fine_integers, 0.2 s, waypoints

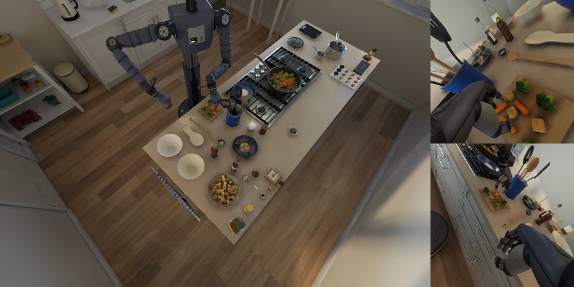R 370 -366 1029, 0 0 -100, 57 82 0, 16, tips 15 31 124, 21 62 125, 4 63 125, -13 63 122, -27 65 109. L 482 -8 980, 0 0 -100, -100 -4 0, 27, tips 15 -18 124, 16 -76 125, 6 -44 74, -10 -40 66, -21 -39 59. Base. Camera 1322 -398 2210, -38 19 -91, 39 92 3
36959,-36598,102872,9444,29962,23,1607,1488,3129,12399,2108,6210,12520,437,6261,12536,-1287,6306,12187,-2716,6528,10914,48192,-765,98016,-22611,21804,-41,2650,1516,-1835,12415,1552,-7605,12527,611,-4365,7405,-955,-3976,6587,-2089,-3863,5946,0,0,0

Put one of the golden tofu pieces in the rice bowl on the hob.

36950,-36493,102904,9425,29958,34,1630,1495,3191,12402,2072,6294,12502,439,6267,12533,-1289,6342,12189,-2709,6534,10912,48202,-762,96260,-22586,21855,-65,1983,1516,-2246,12415,1552,-7191,12527,635,-4372,7439,-959,-3982,6613,-2126,-3854,5916,0,0,1
